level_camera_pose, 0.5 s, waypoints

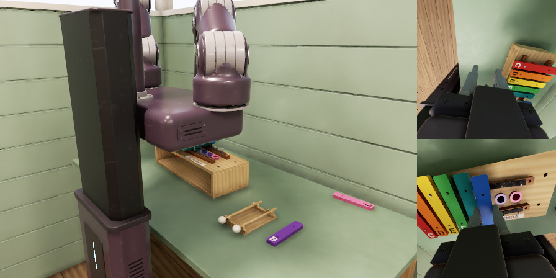R -24 372 1198, 0 100 1, 60 1 -80, 29. L -315 282 1253, 0 100 0, 81 0 59, 37. Base. Camera 1298, 0 30 95, 100 0 0
R494593550500600501560501420029 L421571563500600500581500559037 B500500500

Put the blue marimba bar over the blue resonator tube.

R495595550500600501559501419000
